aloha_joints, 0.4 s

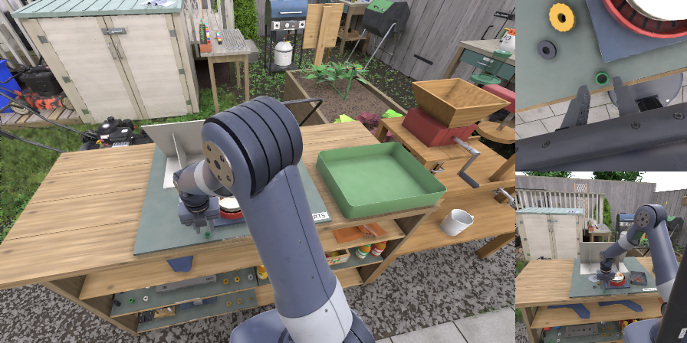R joints -30 37 94 0 49 30, 436 215 59, 0 0 -100, -1 -100 0, 34. Torso joints 531. Base. Camera 21 137 690, 70 -15 -70, -22 -98 0
[-0.518, 0.646, 1.634, 0.000, 0.855, 0.530, 0.31, 0.531, 0.000, 0.000, 0.000]

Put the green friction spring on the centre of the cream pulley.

[-0.515, 0.657, 1.636, 0.000, 0.843, 0.528, 0.31, 0.531, 0.000, 0.000, 0.000]
